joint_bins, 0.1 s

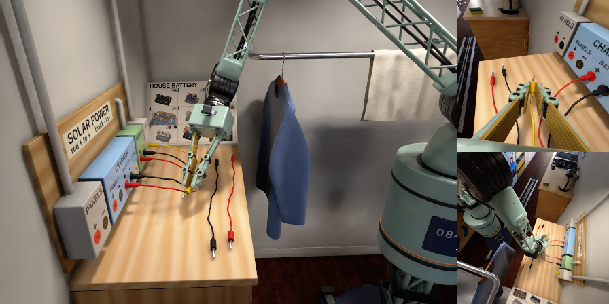R joints 94 45 114 -106 -51 28, 239 -727 108, 75 -7 -66, -10 -99 0, 14. Torso joints 195. Base. Camera 935 -405 541, -87 -26 -41, -28 96 -2

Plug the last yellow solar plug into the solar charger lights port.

127 125 136 153 137 123 0 128 128 128 128
